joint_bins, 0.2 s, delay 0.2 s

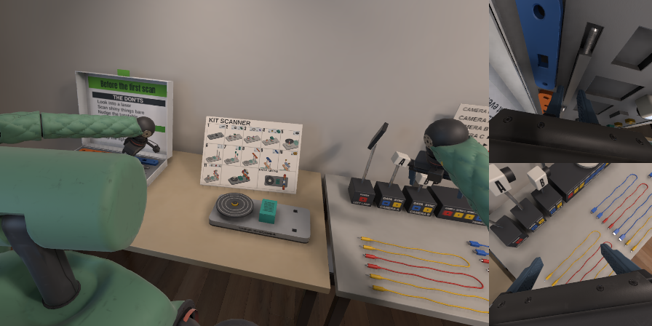R joints 115 86 -91 106 -108 101 -135, 653 -711 254, 32 -35 -88, -53 -84 14, 110. L joints 112 51 -117 98 80 -100 -46, 809 437 53, 0 50 -86, -100 -1 0, 26. Torso joints 478. Base. Camera -105 -267 679, 85 16 -50, 21 -98 6

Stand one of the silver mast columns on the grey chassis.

128 128 128 128 128 128 128 255 128 128 128 128 128 128 128 61 128 128 128 128
